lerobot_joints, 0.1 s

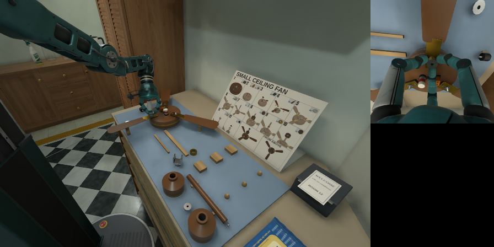R joints -66 45 33 -20 -113 -32, 299 402 92, 0 0 -100, -9 100 0, 23, tips 0 -20 152, 17 10 152, -17 10 152. Torso joints 838. Base. Camera 441 -378 566, 3 81 -58, 100 -6 -2
{"j1.pos": -65.7, "j2.pos": 45.5, "j3.pos": 33.4, "j4.pos": -20.3, "j5.pos": -113.5, "j6.pos": -32.0, "grip.pos": 15, "thumb_x.pos": 0.0, "thumb_y.pos": -19.5, "thumb_z.pos": 151.8, "index_x.pos": 17.0, "index_y.pos": 9.8, "index_z.pos": 151.7, "middle_x.pos": -17.0, "middle_y.pos": 9.8, "middle_z.pos": 152.1, "t1.pos": 837.7, "forward.pos": 0.0, "left.pos": 0.0, "turn_left.pos": 0.0}

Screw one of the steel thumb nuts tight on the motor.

{"j1.pos": -68.1, "j2.pos": 39.7, "j3.pos": 45.0, "j4.pos": -31.0, "j5.pos": -110.5, "j6.pos": -53.2, "grip.pos": 18, "thumb_x.pos": 0.0, "thumb_y.pos": -22.5, "thumb_z.pos": 151.8, "index_x.pos": 19.0, "index_y.pos": 10.8, "index_z.pos": 151.7, "middle_x.pos": -19.0, "middle_y.pos": 10.8, "middle_z.pos": 152.1, "t1.pos": 837.7, "forward.pos": 0.0, "left.pos": 0.0, "turn_left.pos": 0.0}
